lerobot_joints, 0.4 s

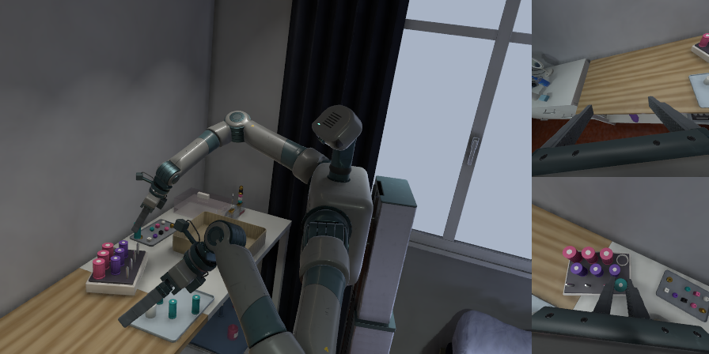R joints 106 32 -123 95 75 -52 -112, 753 -198 179, 44 2 -90, 5 -100 0, 24. L joints -6 76 39 141 -109 94 29, 469 490 371, 67 11 -73, -8 -97 -22, 128. Torso joints 730. Base. Camera 139 1345 1059, 9 -93 -36, -99 -14 10
{"right_j1.pos": 105.5, "right_j2.pos": 32.0, "right_j3.pos": -123.0, "right_j4.pos": 95.2, "right_j5.pos": 74.8, "right_j6.pos": -51.7, "right_j7.pos": -111.8, "right_grip.pos": 19, "left_j1.pos": -6.1, "left_j2.pos": 76.1, "left_j3.pos": 38.8, "left_j4.pos": 141.0, "left_j5.pos": -108.8, "left_j6.pos": 94.5, "left_j7.pos": 29.0, "left_grip.pos": 100, "t1.pos": 730.3, "forward.pos": 0.0, "left.pos": 0.0, "turn_left.pos": 0.0}

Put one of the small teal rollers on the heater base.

{"right_j1.pos": 105.2, "right_j2.pos": 32.8, "right_j3.pos": -123.2, "right_j4.pos": 94.2, "right_j5.pos": 74.8, "right_j6.pos": -51.6, "right_j7.pos": -112.7, "right_grip.pos": 0, "left_j1.pos": -6.1, "left_j2.pos": 76.1, "left_j3.pos": 38.8, "left_j4.pos": 141.0, "left_j5.pos": -108.8, "left_j6.pos": 94.5, "left_j7.pos": 29.0, "left_grip.pos": 100, "t1.pos": 730.3, "forward.pos": 0.0, "left.pos": -0.1, "turn_left.pos": 0.0}
